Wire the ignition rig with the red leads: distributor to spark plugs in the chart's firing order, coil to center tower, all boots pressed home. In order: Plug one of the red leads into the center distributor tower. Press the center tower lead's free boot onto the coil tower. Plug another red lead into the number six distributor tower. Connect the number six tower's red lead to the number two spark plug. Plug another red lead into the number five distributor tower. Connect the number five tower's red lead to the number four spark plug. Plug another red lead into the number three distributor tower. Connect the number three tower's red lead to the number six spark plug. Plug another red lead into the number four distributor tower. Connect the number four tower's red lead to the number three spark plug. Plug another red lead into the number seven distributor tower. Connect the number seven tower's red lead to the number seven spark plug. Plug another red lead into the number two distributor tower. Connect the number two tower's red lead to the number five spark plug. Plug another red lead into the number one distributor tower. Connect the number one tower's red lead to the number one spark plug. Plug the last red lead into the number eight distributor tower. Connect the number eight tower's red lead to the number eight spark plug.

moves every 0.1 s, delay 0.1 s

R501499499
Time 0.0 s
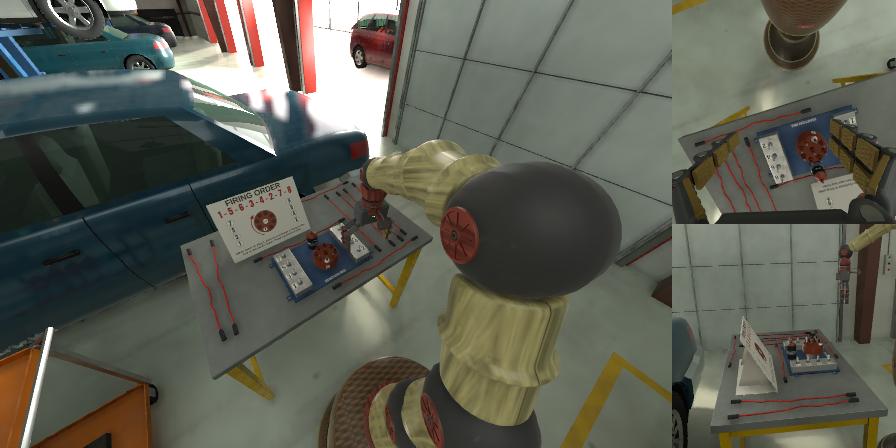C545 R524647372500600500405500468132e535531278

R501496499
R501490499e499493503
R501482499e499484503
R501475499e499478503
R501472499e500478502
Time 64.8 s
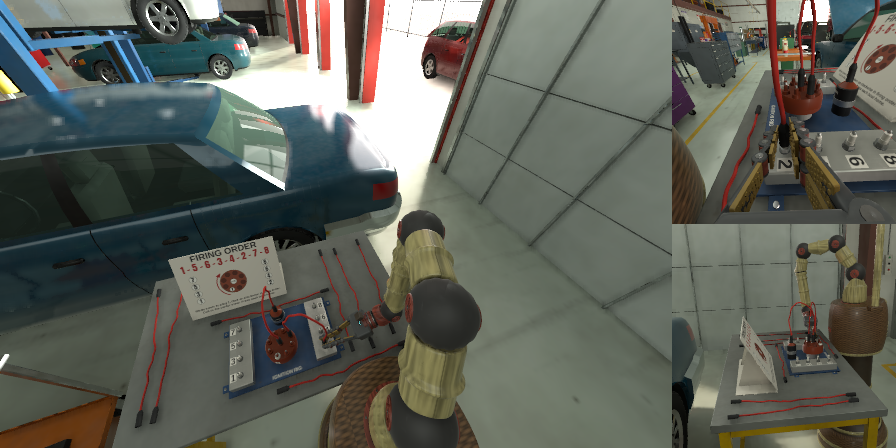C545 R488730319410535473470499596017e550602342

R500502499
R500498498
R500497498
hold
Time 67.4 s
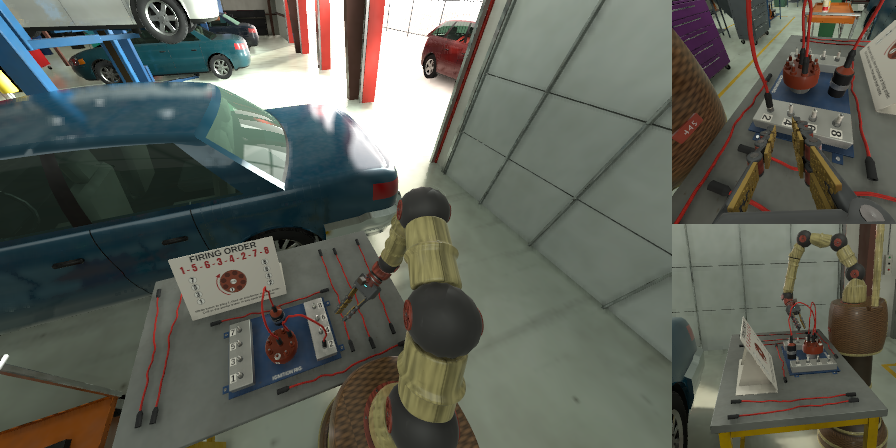C545 R505722345438562453439499579028e544581339

R491498559515480486500
R492498558516481487500
R492498558517481489500
R492499557518481490500
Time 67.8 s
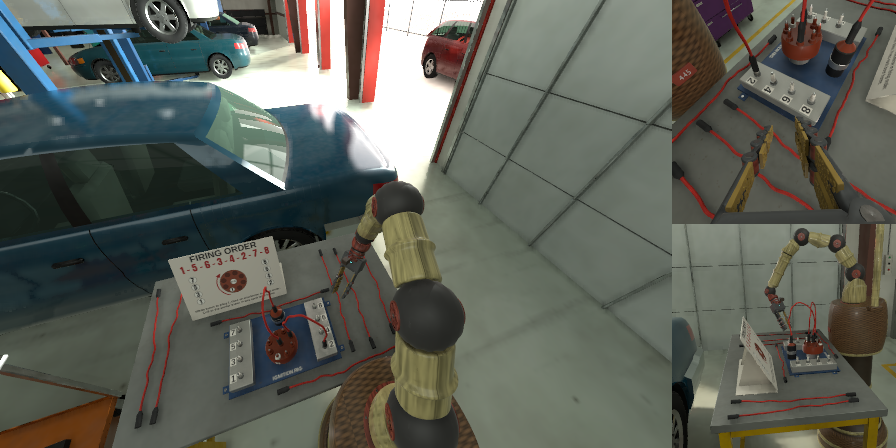C545 R502721369465581453419500559036e531579340

R492499558519480491500
R492499557519480492500
R493499557520480494500
R494500556520480495500
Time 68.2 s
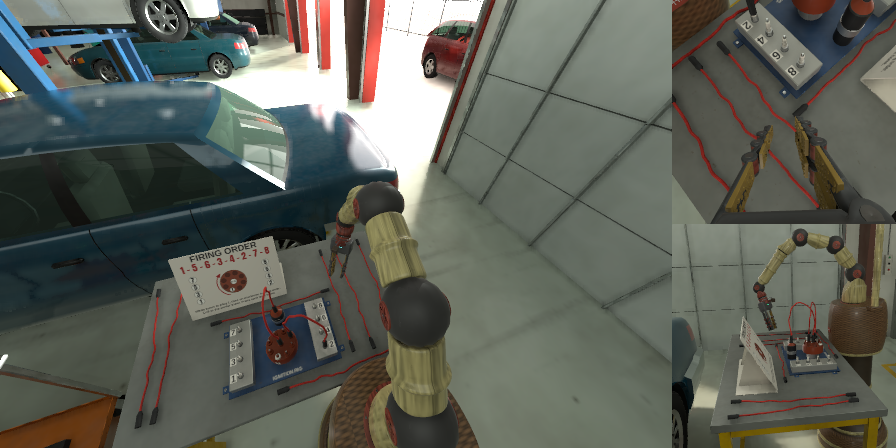C545 R500722392488594468406500534036e521580342

R495499557521480496500
R495500556521480498500
R495500556521480499500
R496500555521480501500
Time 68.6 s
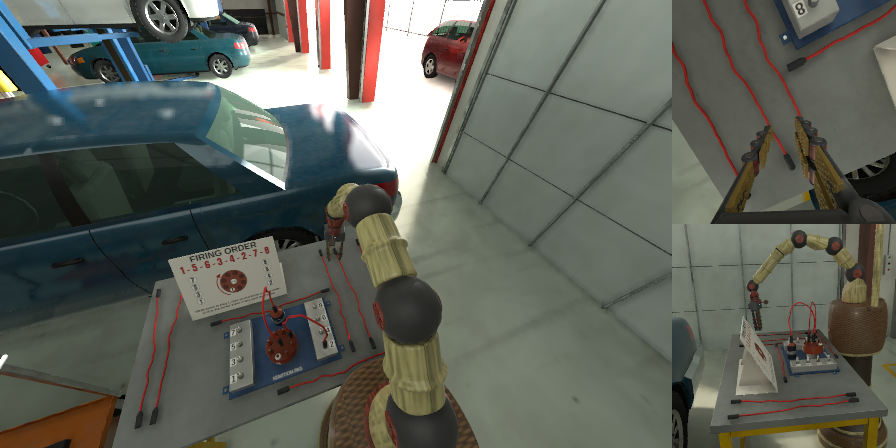C545 R497722415499600493400500507036e516583342

R496500554520481502500
R498501548518483503500
R499501540515485503500
R501500528511489502500
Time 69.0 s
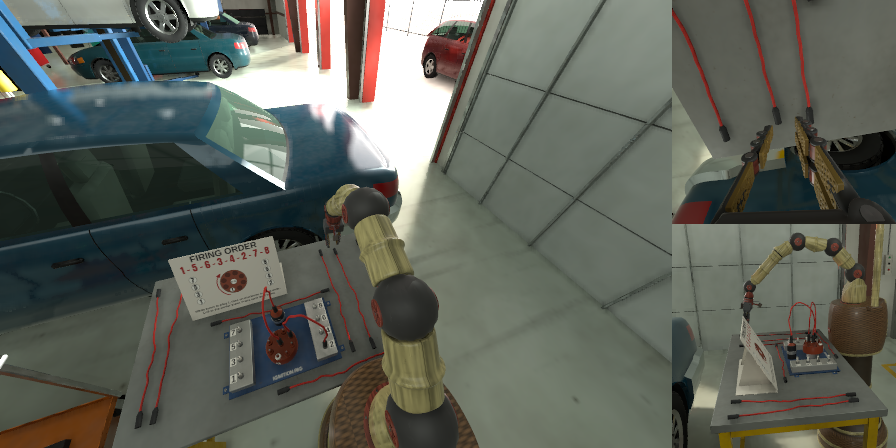C545 R495722437496598518402499481036e516587345

R502500516507494501500
R501499507504497501500
R501499500502499501500
hold
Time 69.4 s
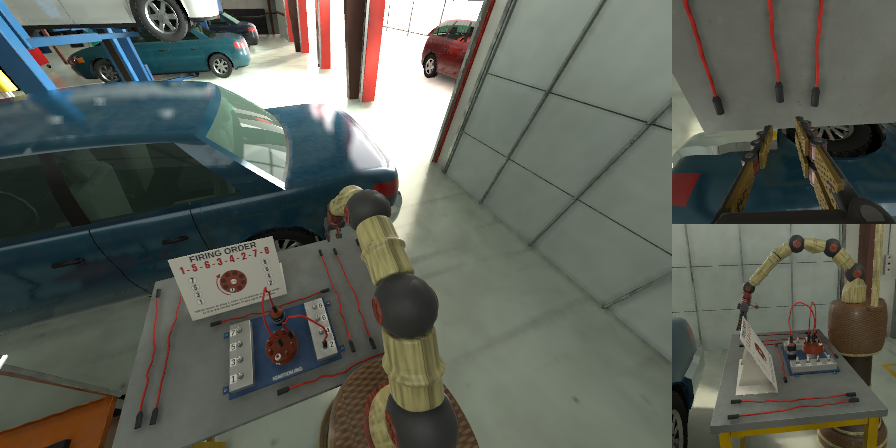C545 R495723446492596527404500471036e517589346

hold
hold
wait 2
R502498499
hold
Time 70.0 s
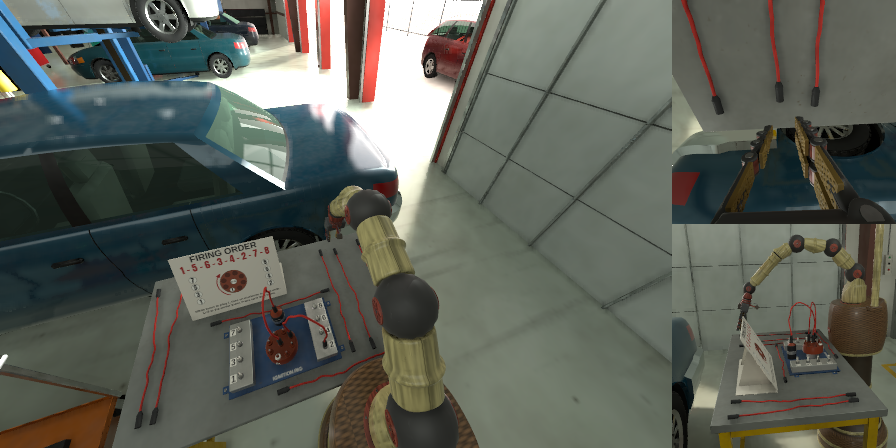C545 R495723446491596528404500471036e518589346

hold
hold
R502504496
R504512493
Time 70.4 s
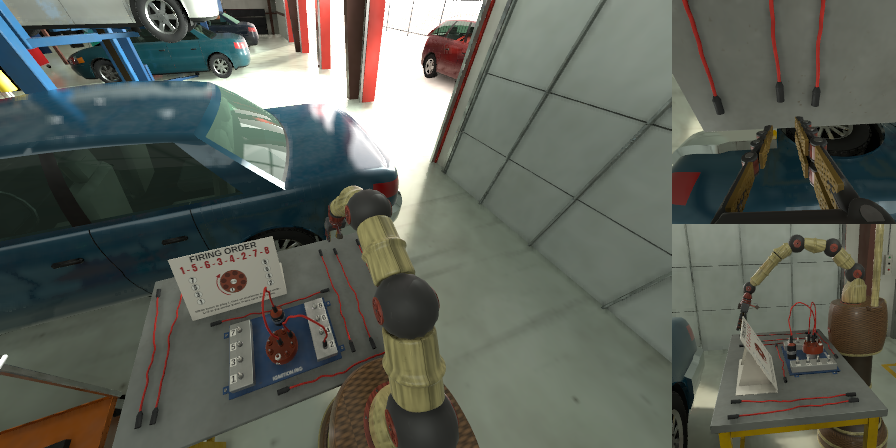C545 R495723446491596528404500471036e518589346

R508524486500499500500
R510532482
R511535481
R508532486
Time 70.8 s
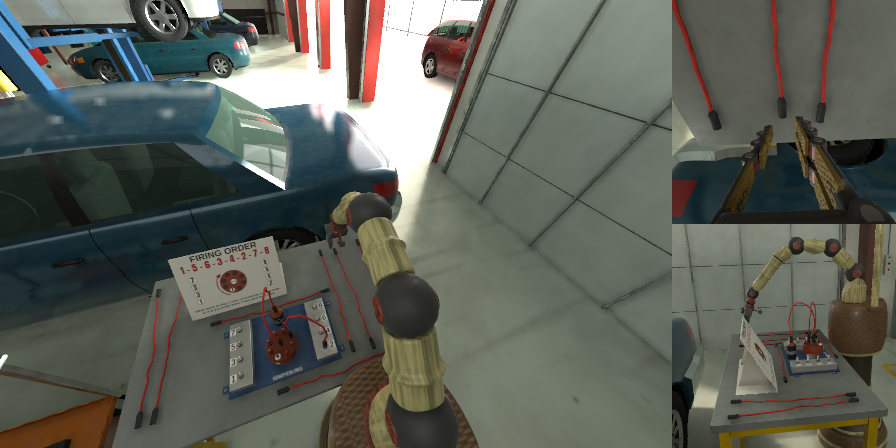C545 R498734440491596528405500470036e519592347

R505526492
R502522496
R501514499
R500509499
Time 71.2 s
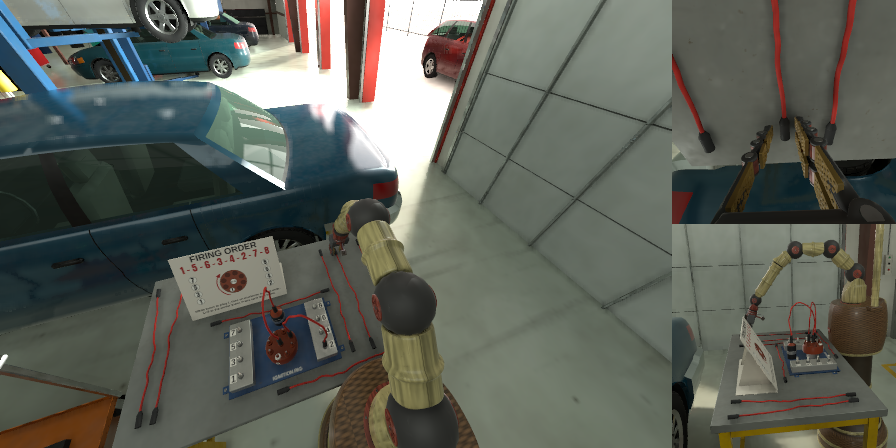C545 R500745438491596528405500470036e519598349

R500503499
hold
hold
hold
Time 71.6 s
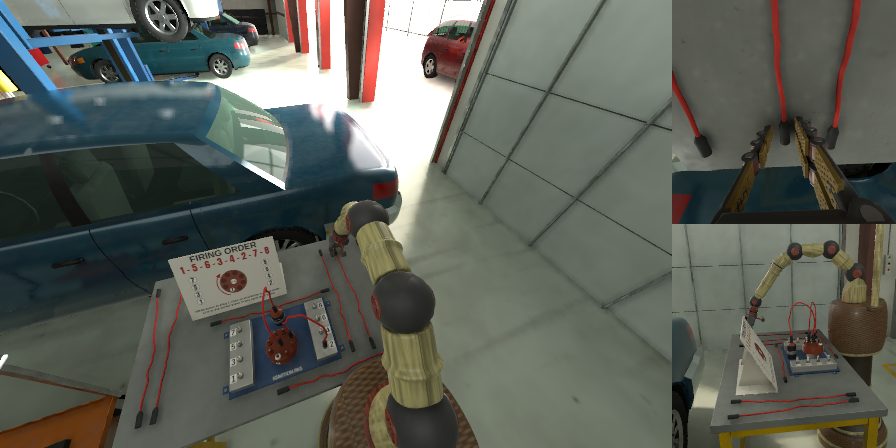C545 R500746438491596528405500470036e519600350

R501501499500500500464
hold
hold
hold
hold
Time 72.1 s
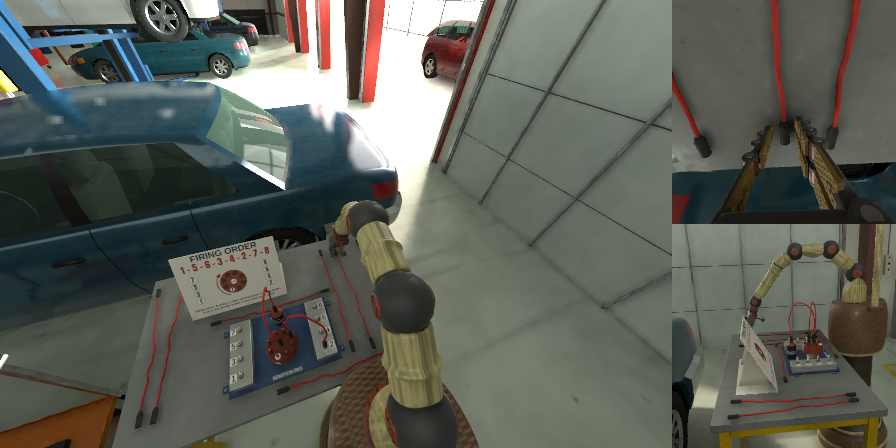C545 R499746438491596528405499470033e519601350

hold
hold
hold
hold
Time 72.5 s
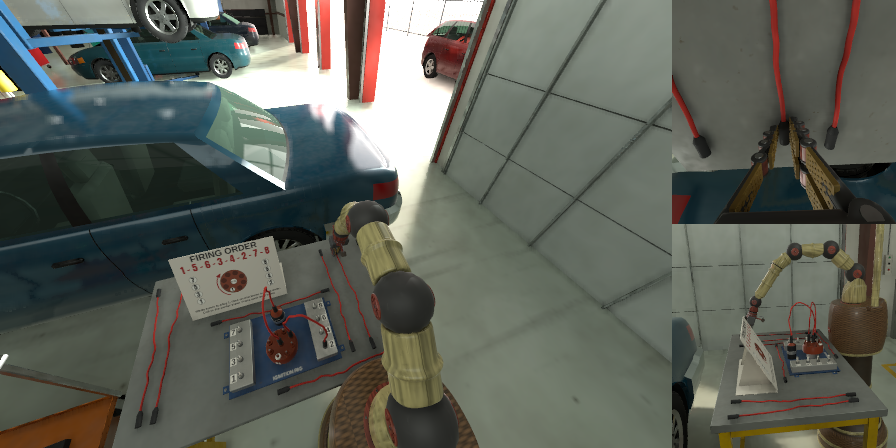C545 R500746438491596528405500470017e519601350

hold
R502498498
R502488498
R501476498
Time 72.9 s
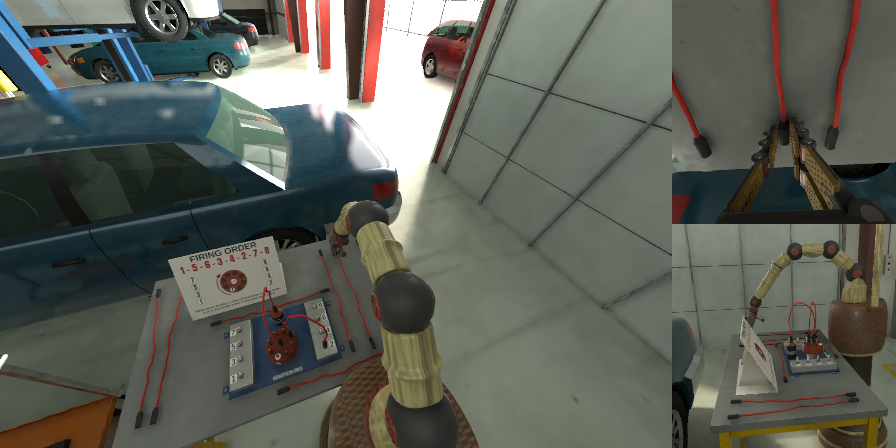C545 R500746438491596528405500470017e519601350

R500465500
R500467499
R500479499
R500492499
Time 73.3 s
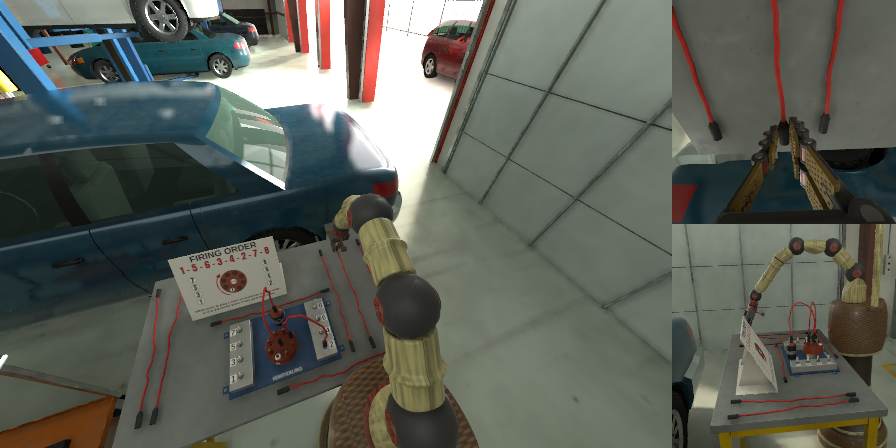C545 R500735438491595528405500470017e519593347

hold
hold
R501497499
hold
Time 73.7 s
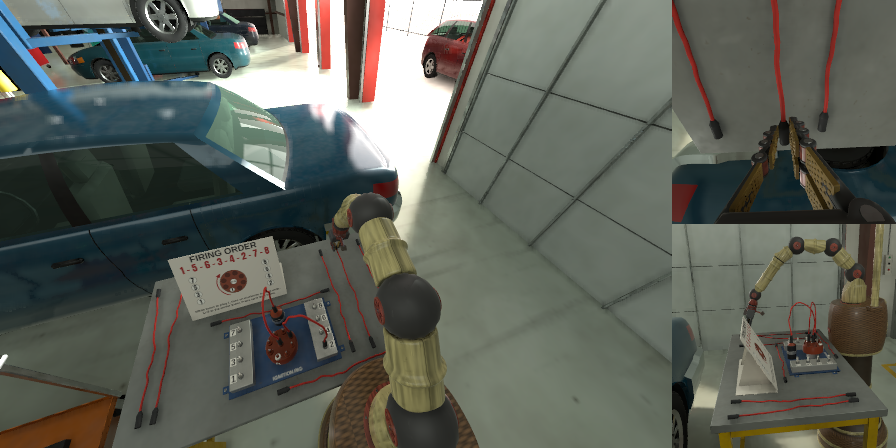C545 R500735438491596528405500470017e519592346

R500495499
R498493500499500500500
R495486501497501499500
R491478501495503498500
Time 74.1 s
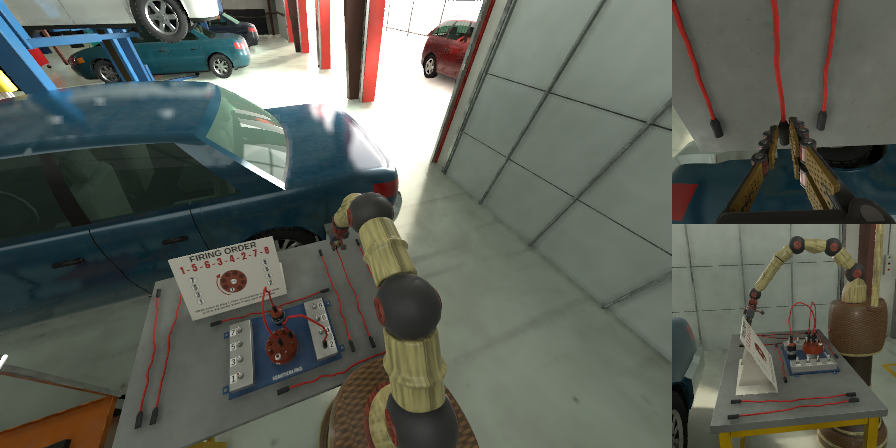C545 R499733438491596527405500470017e519591346

R486469502493504498500
R482460502491505497500
R478454501488506497500
R476451497486507497500
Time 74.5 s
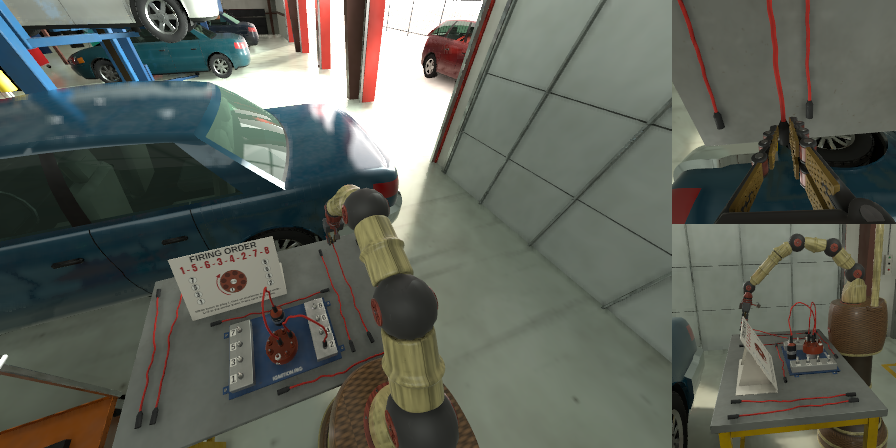C545 R493720439496598518403500475017e516588345

R476455490484507497500
R477459482483506496500
R479467471481505496500
R480474461479504497500
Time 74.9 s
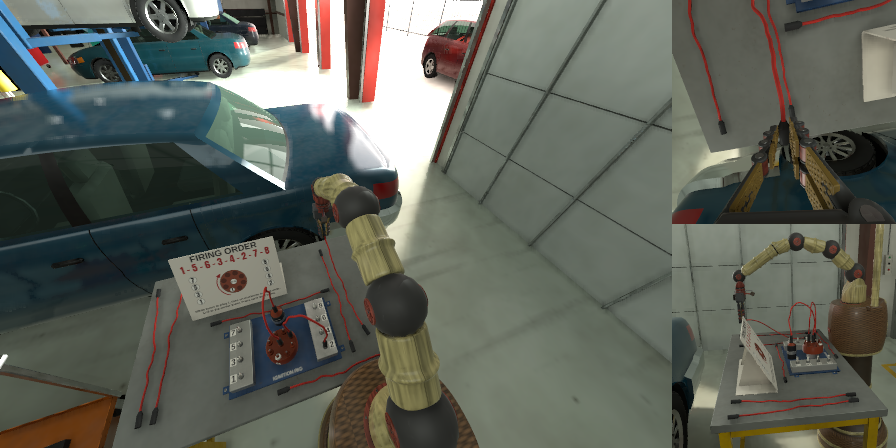C545 R484703435501600497401501484017e511586345

R482482453477505497500
R482488448476505498500
R483495446475506498500
R484499445475508498500
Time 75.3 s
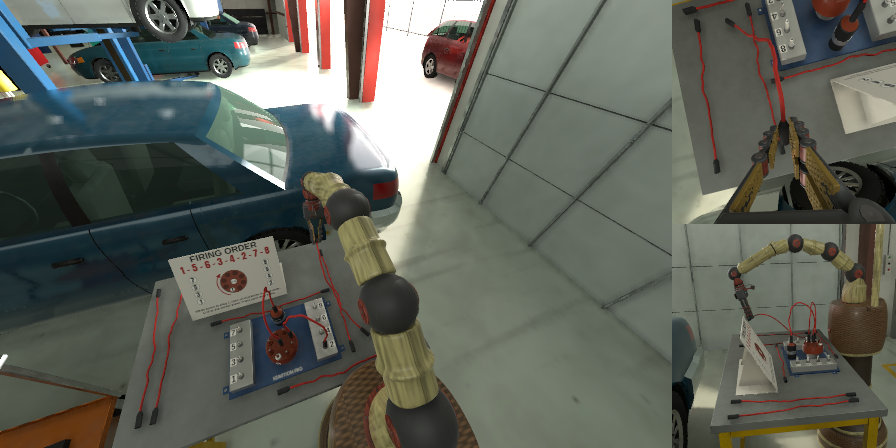C545 R476697417503594467400500491017e506589346

R485503444475509499500
R485506443475510500500
R486509442474512501500
R486510443474512502500
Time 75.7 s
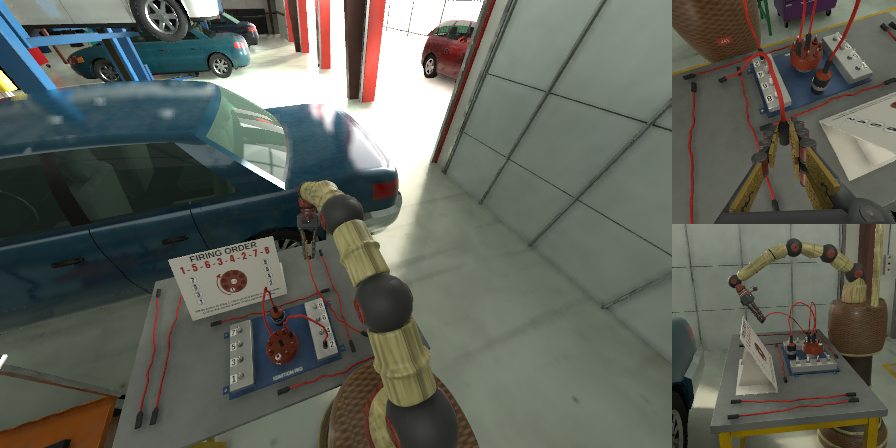C545 R469699395499579439400501503017e503595348

R486511442475512503500
R486510442476512504500
R486509442477512504500
R486508442480511504500
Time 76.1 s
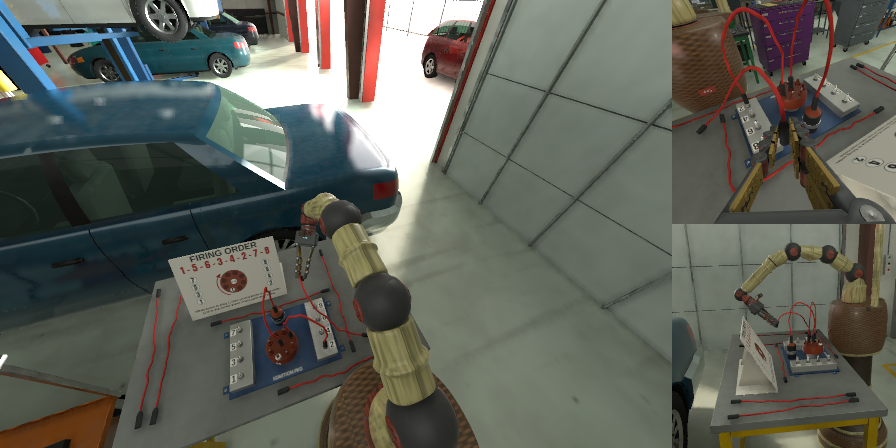C545 R462703373485555418402500519017e502601350

R485507442483510504500
R484505441487509504500
R484504444491507503500
R485504447494505502500
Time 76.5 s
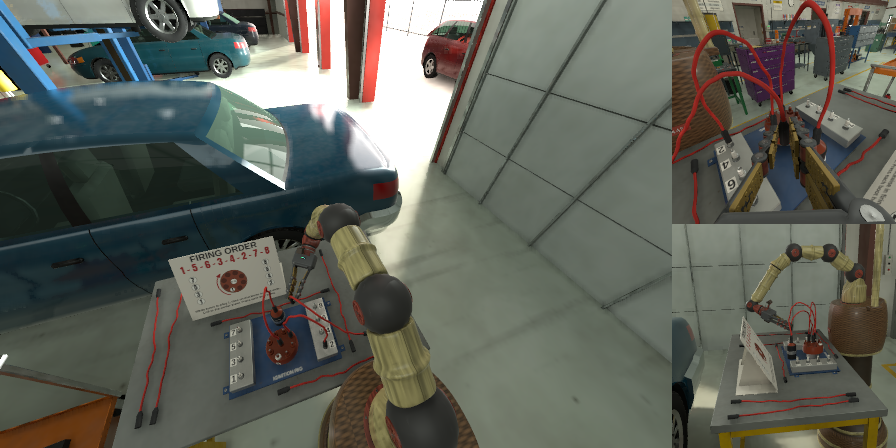C545 R455707350471535411405501531017e501602348

R487505455496504502500
R489505463497503501500
R493504474498502501500
R496504483
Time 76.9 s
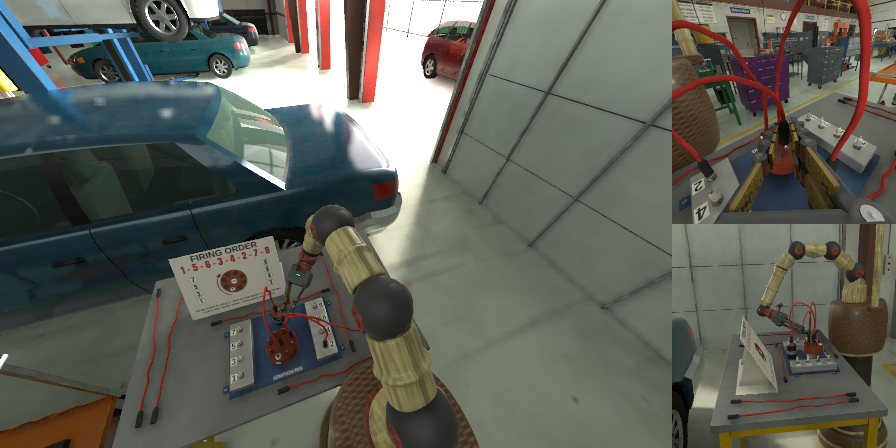C545 R450709334467530411406501535017e497599344

R498502490
hold
hold
hold
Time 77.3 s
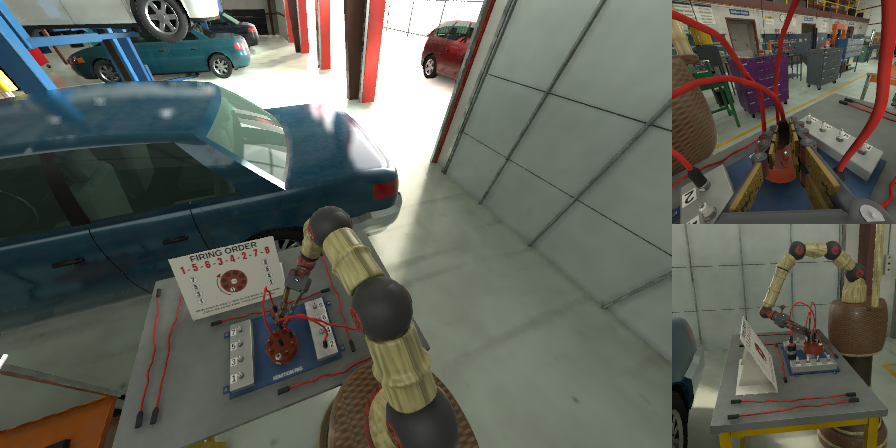C545 R448710331466529411407500536017e495599343

hold
hold
hold
R502498500
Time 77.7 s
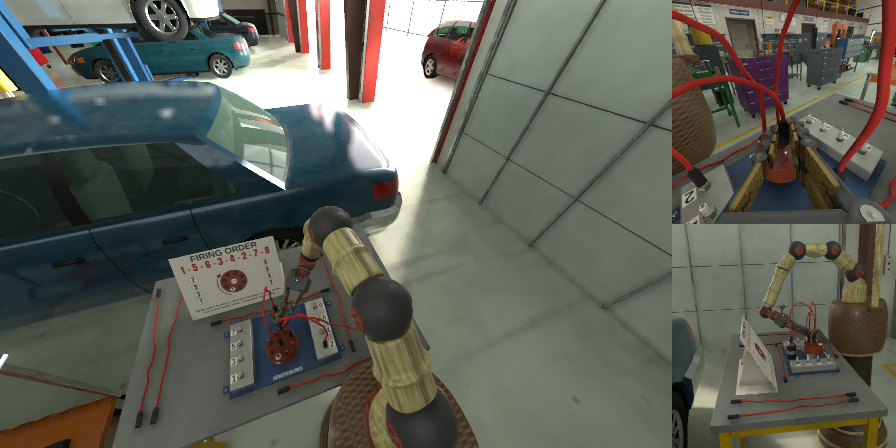C545 R448710331466529411407500536017e495599343

hold
hold
hold
R501505499499500501500
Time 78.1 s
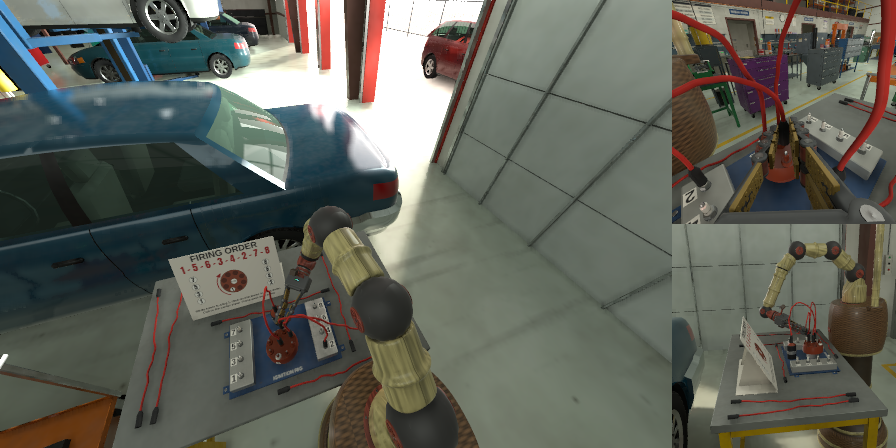C545 R449710331466529411407500536017e495599343

R501512500498500502500
R501514500
R501511501
R501508499
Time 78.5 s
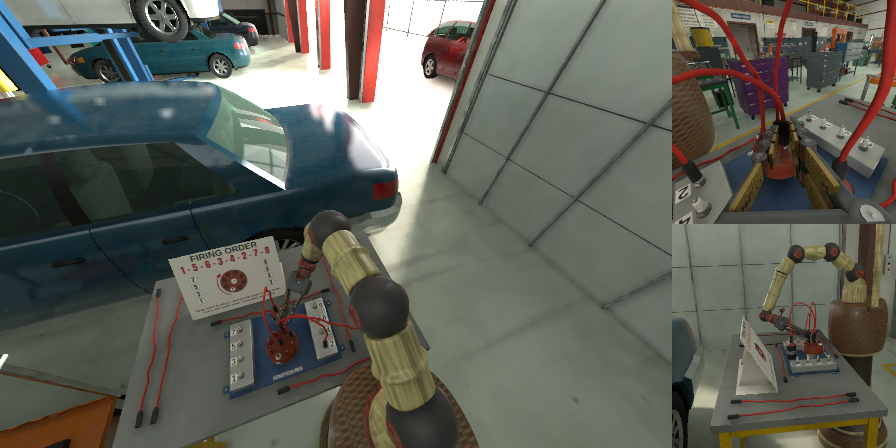C545 R448715331466527410407500536017e495604345

R502507498
R502506498
R502506499
R501503500
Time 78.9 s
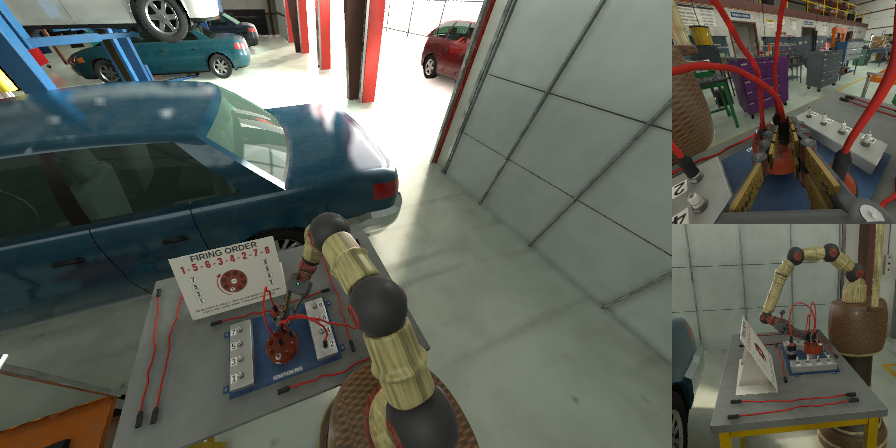C545 R448718331466527410407499536017e494607346

hold
hold
hold
R501501498
R501504498
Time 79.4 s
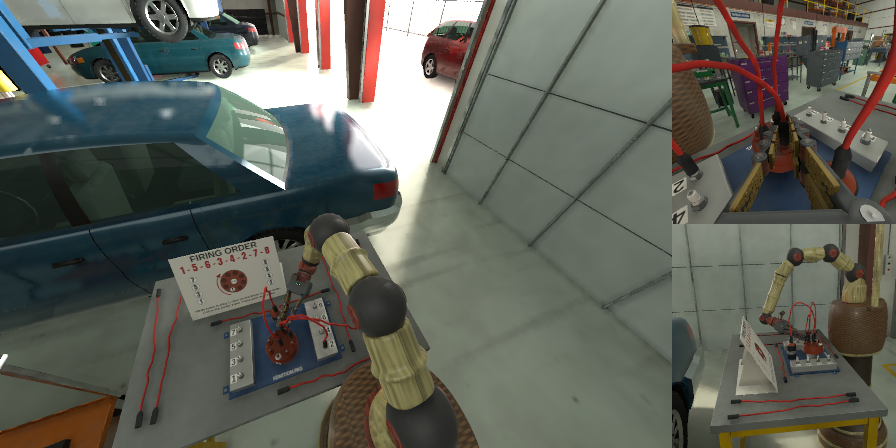C545 R448719331466527410407500536017e494608346

R501506498
R501508498
R501509498
R501509498
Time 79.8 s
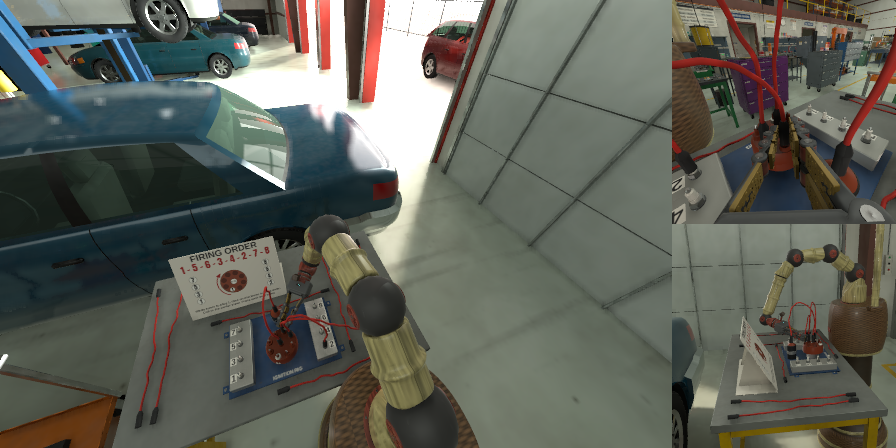C545 R448720332466527410407499536017e494610346

R501507498
hold
hold
R501501499
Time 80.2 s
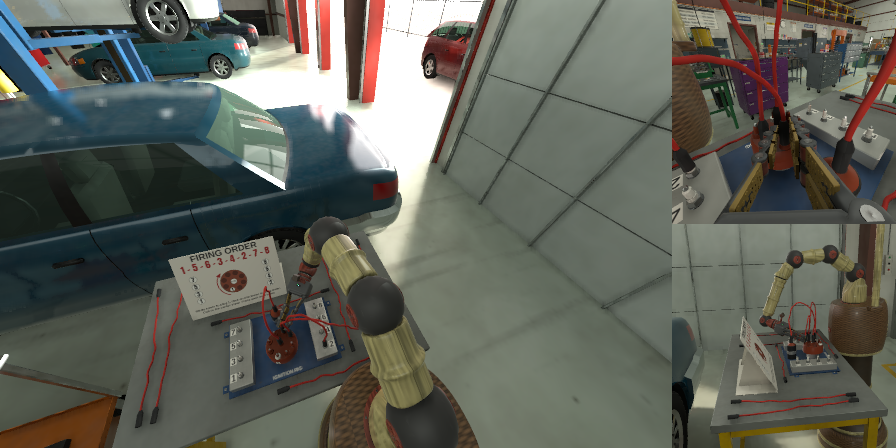C545 R448722332465526410407499536017e493612348

R502497499
R502496499
hold
hold
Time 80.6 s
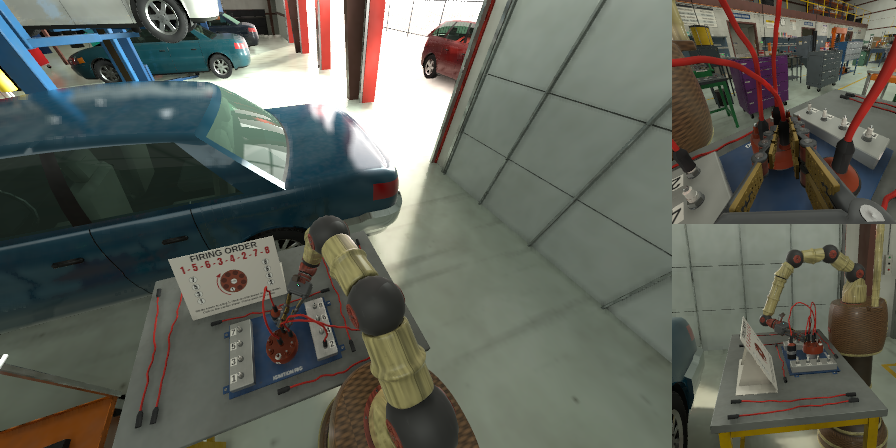C545 R449721331466527410407500536017e494611346

hold
hold
hold
hold
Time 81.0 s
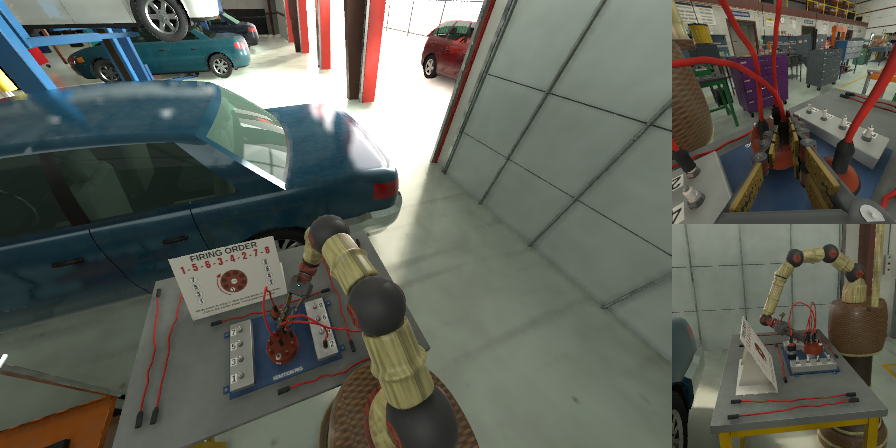C545 R449721331465528410407499536017e495610346

R502497499
R502498499499500501510
R502499499499500501509
hold
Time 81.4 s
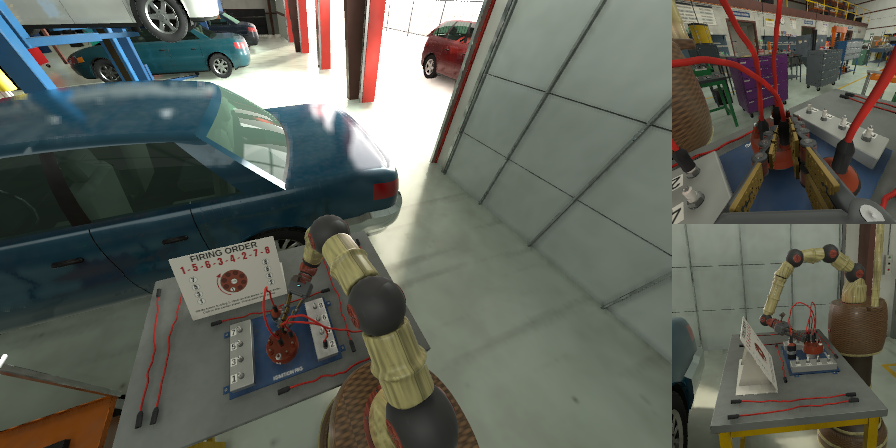C545 R449721331465527410407499536017e495610346

hold
hold
hold
R501499500
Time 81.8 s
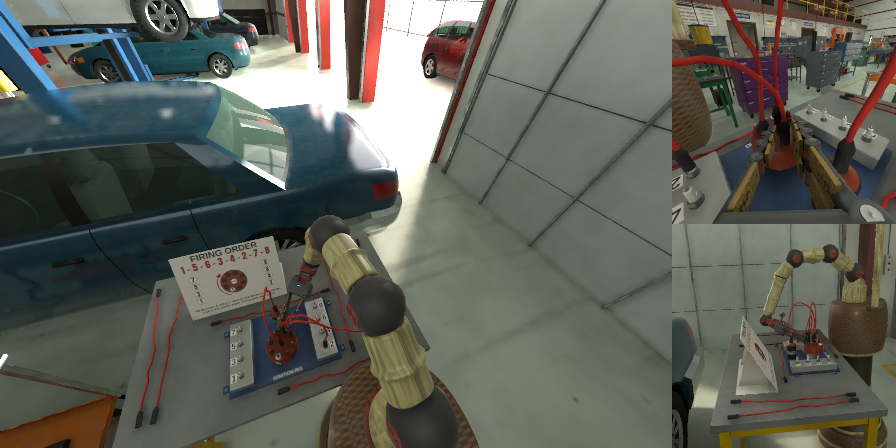C545 R449721331465527410407499536026e494611347

R502498502
R503497504
R506495509
R509493513501501500500
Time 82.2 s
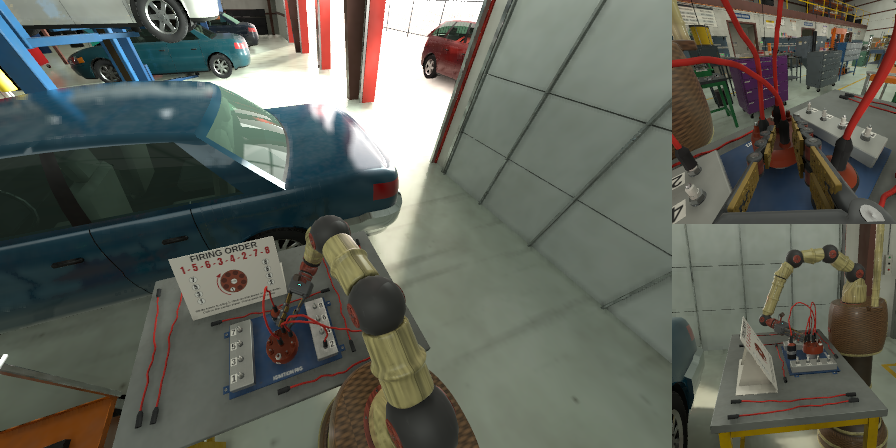C545 R449721333465527410407499536026e495611347

R516493517501503499500
R524494519502505499500
R535497519504509498500
R544498517506512497516
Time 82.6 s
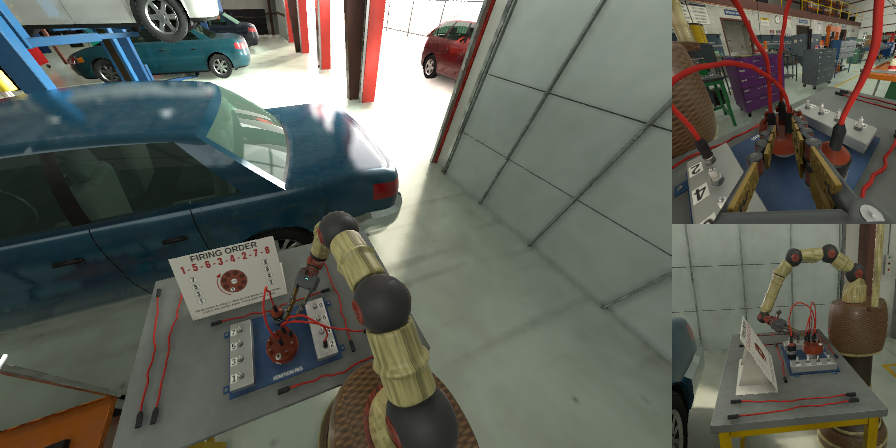C545 R456719340461529413409499541026e501609349

R552500515506514496500
R556502513507515496500
R557503511507517495500
R556504507508518494500
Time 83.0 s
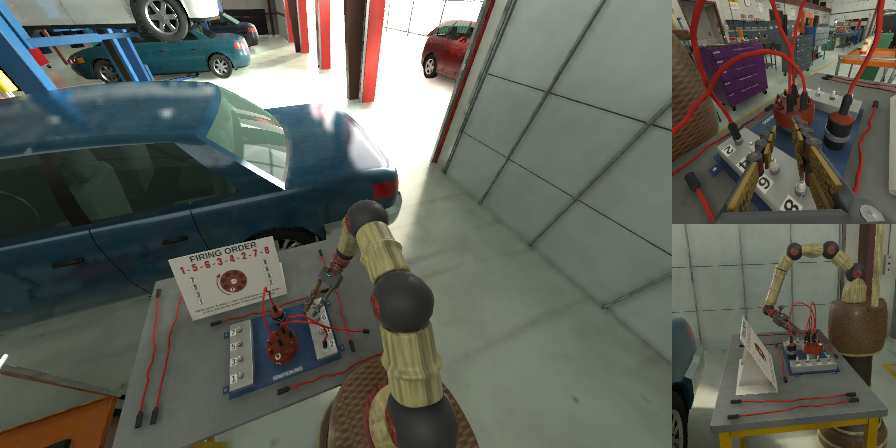C545 R476721346446539425419499559028e518601350

R556505501508518492500
R556506495508519491500
R556507489507520490500
R555508484507521489500
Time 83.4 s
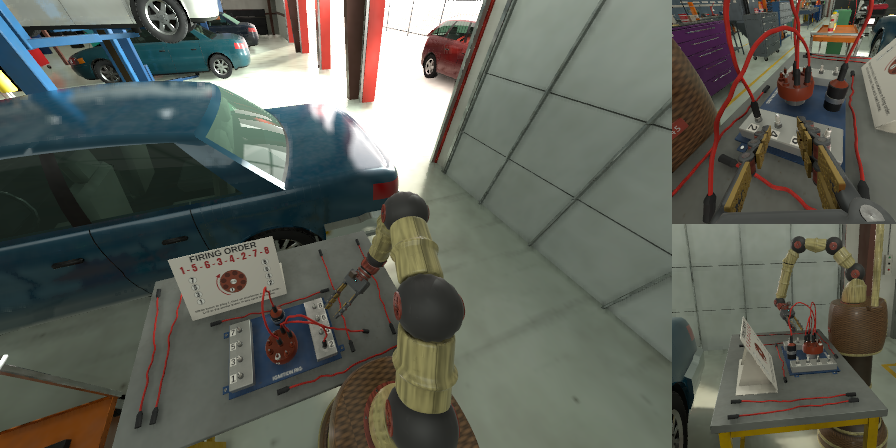C545 R498723346433551447438500579042e540591346

R554509482506521487500
R554509481505521487500
R553509482504521486500
R553509482504521486500
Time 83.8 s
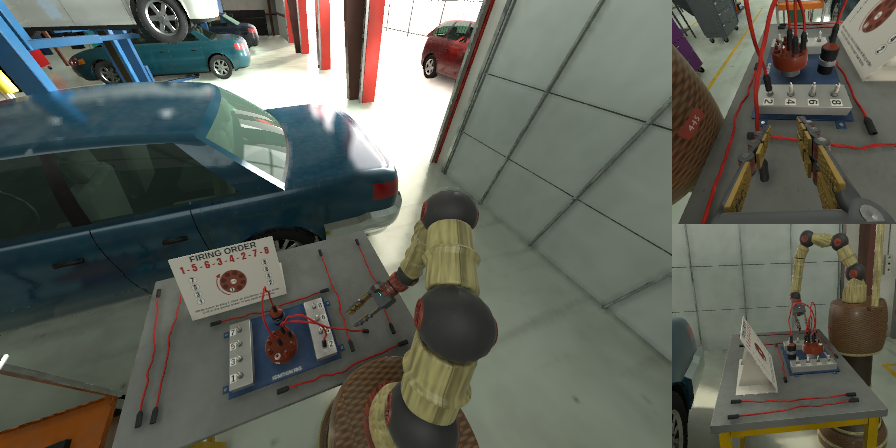C545 R520727339429565473465501594042e559581335

R552509482503520486500
R550509482501520486500
R544508485500518487500
R536507488500515489500
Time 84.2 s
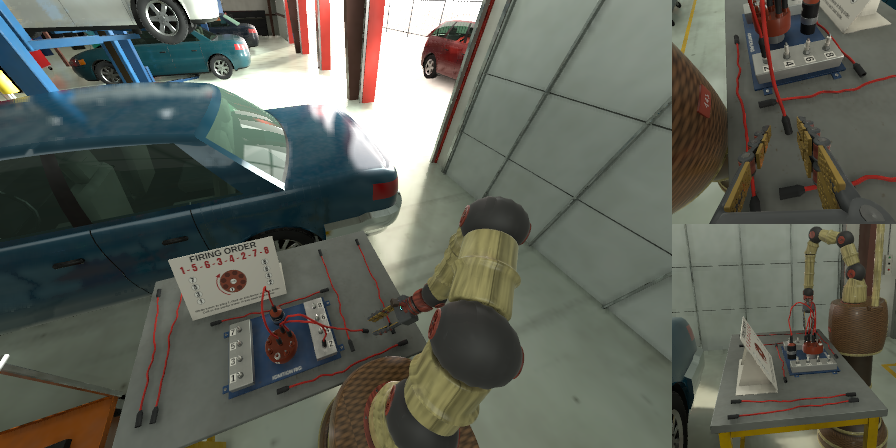C545 R541731333437578495494502600042e573575322

R525505492499510492500
R515502495499506495500
R506500498
hold
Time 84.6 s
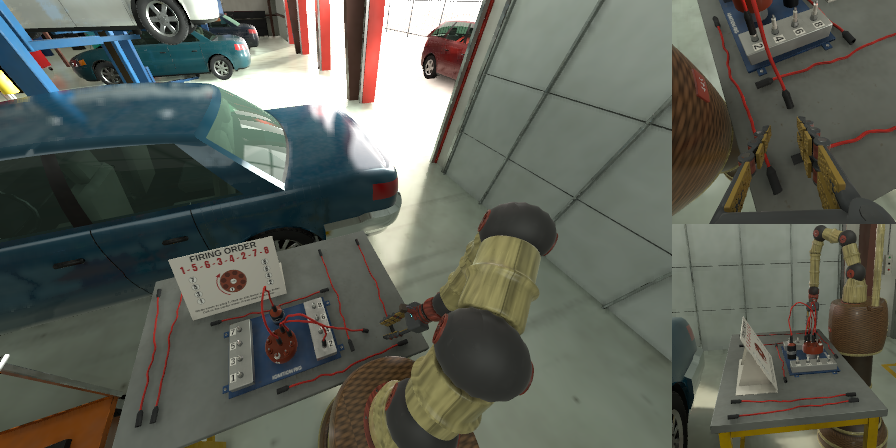C545 R550733330444583502508502600042e578573316

R500499499
hold
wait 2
Re501499506
R498499499
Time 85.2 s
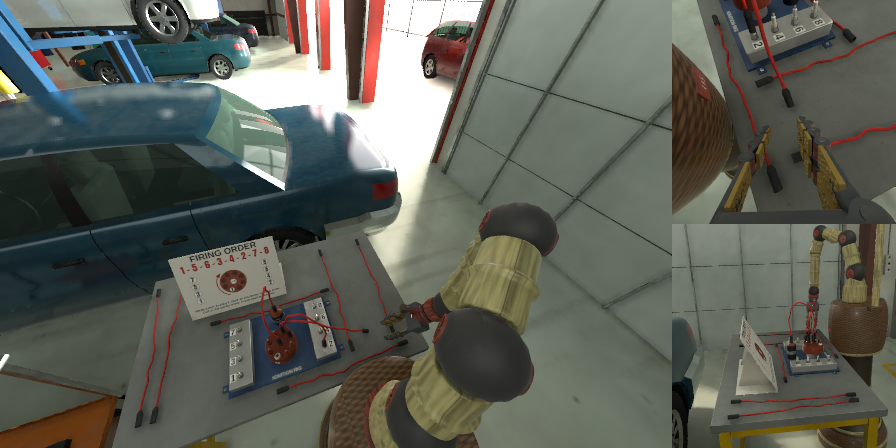C545 R550733330445583502507503600042e579573315

R497499499
hold
hold
hold
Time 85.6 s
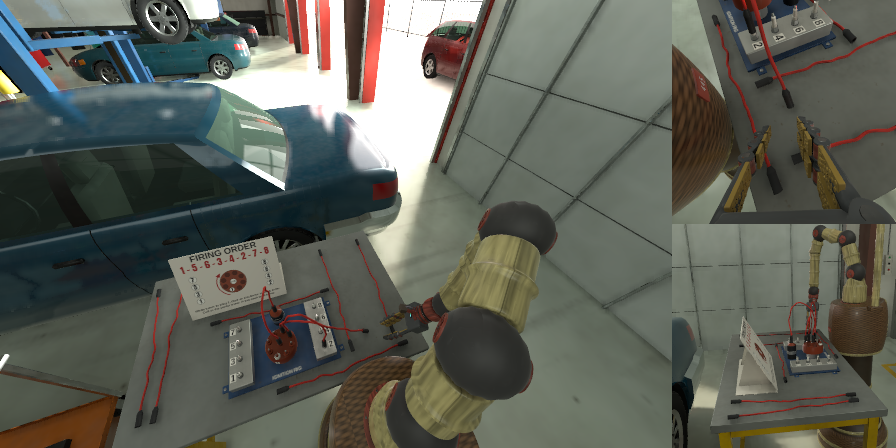C545 R550734330445583502507503600042e579572316

R496500500501498500500
R491501502501494499500
R482502504502488499500
R475503506503483499500
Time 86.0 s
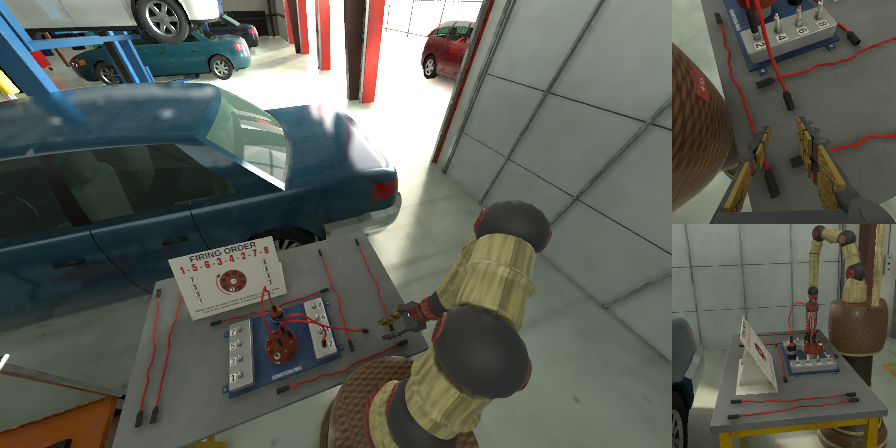C545 R547734331445584500502502600042e577573317

R471505507504481500500
R471506507504481500500
R475508505504485501500
R479510501503490501500
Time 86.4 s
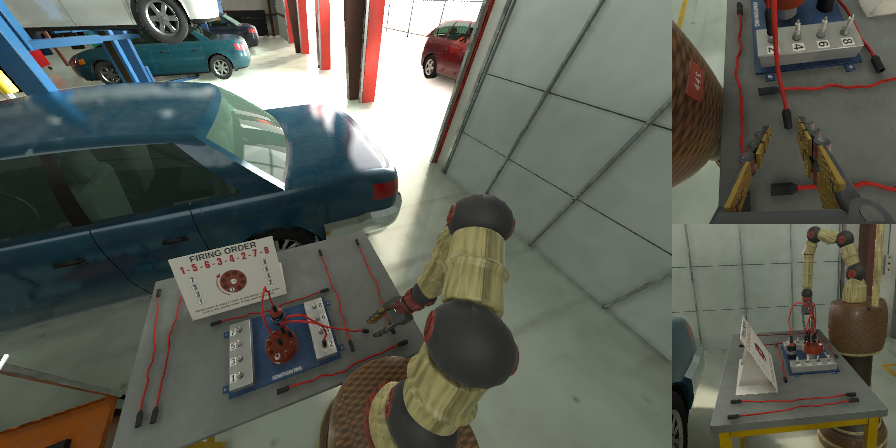C545 R537737334447584489476497597042e567575324

R484513498
R488514497501499500500
R492512497500500500500
R495507498
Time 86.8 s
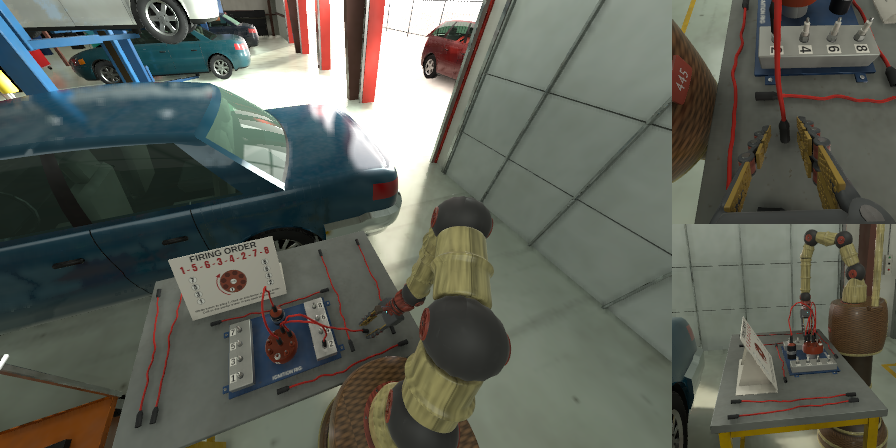C545 R531743334448584487470495595042e562580329

R497502498
hold
hold
hold
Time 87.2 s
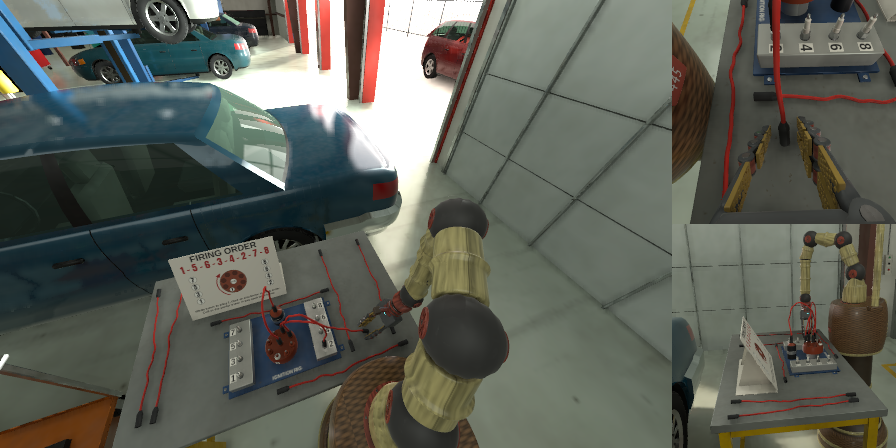C545 R530744334447584487470496595042e561582330

R499499499500500500460
R499499499500500500460
R500499499500500500460
hold
R500499499501500500462
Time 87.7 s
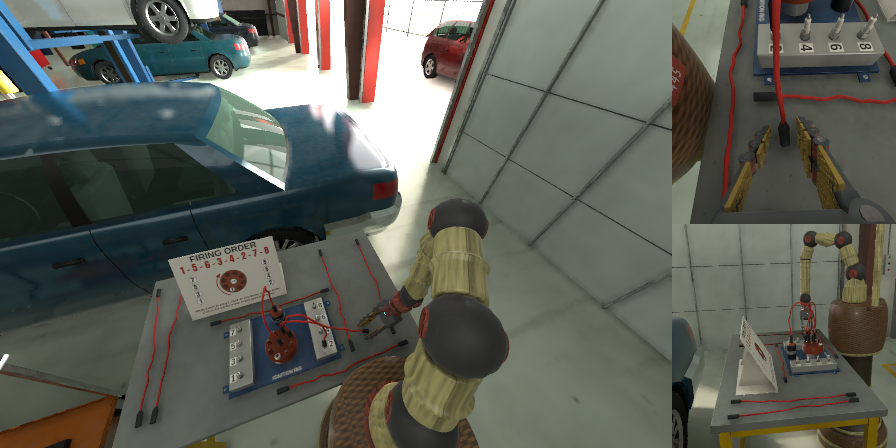C545 R530744334447584487470496595038e562582330

hold
R499498499
hold
hold
